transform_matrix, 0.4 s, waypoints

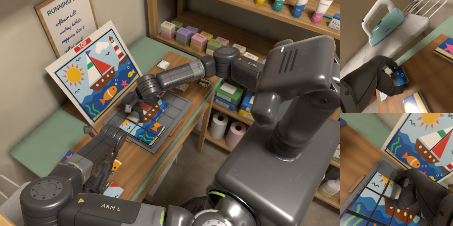R 524 -55 49, -13 -2 -99, 99 10 -14, 51, tips 16 12 124, 24 78 126, 7 78 126, -10 43 56, -22 42 51. L 421 241 35, 0 0 -100, 5 -100 0, 51, tips 15 -13 124, 24 -79 126, 6 -79 126, -10 -40 66, -22 -39 59. Base. Camera 17 349 911, 37 -47 -80, -78 -63 1
right matrix: -0.099 0.986 -0.135 0.524 0.995 0.098 -0.017 -0.055 -0.004 -0.136 -0.991 0.049; gripper: 0.051; thumb: 0.016 0.012 0.124; index: 0.024 0.078 0.126; middle: 0.007 0.078 0.126; ring: -0.010 0.043 0.056; little: -0.022 0.042 0.051
left matrix: 0.999 0.050 -0.004 0.421 0.050 -0.999 0.002 0.241 -0.004 -0.002 -1.000 0.035; gripper: 0.051; thumb: 0.015 -0.013 0.124; index: 0.024 -0.079 0.126; middle: 0.006 -0.079 0.126; ring: -0.010 -0.040 0.066; little: -0.022 -0.039 0.059
base: 0.000 0.000 0.000

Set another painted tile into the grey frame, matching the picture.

right matrix: -0.102 0.986 -0.134 0.524 0.995 0.101 -0.015 -0.058 -0.002 -0.135 -0.991 0.063; gripper: 0.061; thumb: 0.016 0.009 0.124; index: 0.024 0.085 0.126; middle: 0.007 0.084 0.126; ring: -0.010 0.042 0.058; little: -0.021 0.040 0.052
left matrix: 0.999 0.050 -0.003 0.421 0.050 -0.999 0.001 0.241 -0.003 -0.001 -1.000 0.041; gripper: 0.034; thumb: 0.015 -0.021 0.124; index: 0.024 -0.075 0.125; middle: 0.006 -0.076 0.126; ring: -0.010 -0.040 0.064; little: -0.021 -0.039 0.058
